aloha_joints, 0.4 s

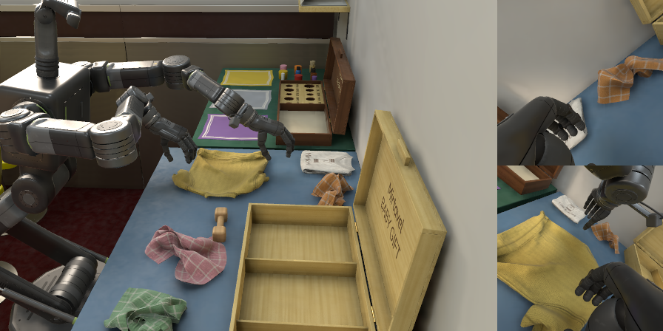R joints 105 25 -91 128 -127 97 -79, 439 -31 887, 10 0 -100, 100 0 10, 47, tips 15 16 124, 21 78 125, 4 78 125, -13 78 122, -28 80 109. L joints 103 8 -98 60 51 -58 67, 740 12 882, 25 1 -97, -97 0 -25, 47, tips 15 -16 124, 21 -78 126, 4 -77 125, -12 -78 122, -28 -80 109. Torso joints 181. Base. Camera 767 -1340 1561, -8 88 -47, 100 8 -1
[1.804, 0.142, -1.716, 1.050, 0.883, -1.007, 1.173, 0.49, 0.015, -0.016, 0.124, 0.021, -0.078, 0.126, 0.004, -0.077, 0.125, -0.012, -0.078, 0.122, -0.028, -0.080, 0.109, 1.839, 0.442, -1.592, 2.238, -2.215, 1.693, -1.380, 0.49, 0.015, 0.016, 0.124, 0.021, 0.078, 0.125, 0.004, 0.078, 0.125, -0.013, 0.078, 0.122, -0.028, 0.080, 0.109, 0.181, 0.000, 0.000, 0.000]

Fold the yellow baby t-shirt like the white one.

[1.798, 0.134, -1.716, 1.044, 0.874, -1.002, 1.183, 0.48, 0.015, -0.016, 0.124, 0.021, -0.078, 0.125, 0.004, -0.077, 0.125, -0.012, -0.078, 0.122, -0.028, -0.080, 0.109, 1.834, 0.421, -1.612, 2.249, -2.263, 1.709, -1.350, 0.49, 0.015, 0.016, 0.124, 0.021, 0.078, 0.125, 0.004, 0.078, 0.125, -0.013, 0.078, 0.122, -0.027, 0.080, 0.109, 0.181, 0.000, 0.000, 0.000]
